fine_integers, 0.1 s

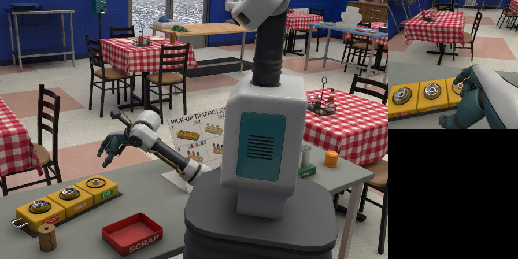R 510 -295 211, 48 33 -82, 56 -83 0, 46, tips 15 5 124, 15 88 125, 6 44 74, -10 40 66, -21 39 60. Base. Camera -22 951 854, 16 -92 -37, -98 -19 4
51034,-29529,21135,-27082,-8385,-8608,4597,1493,512,12425,1508,8848,12514,619,4372,7423,-990,4014,6607,-2098,3875,5978,0,0,0

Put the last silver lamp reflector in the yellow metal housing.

49406,-30576,21924,-27157,-8371,-8597,4641,1470,504,12420,1500,8889,12492,620,4373,7434,-1001,4016,6595,-2062,3880,5986,8,3,1
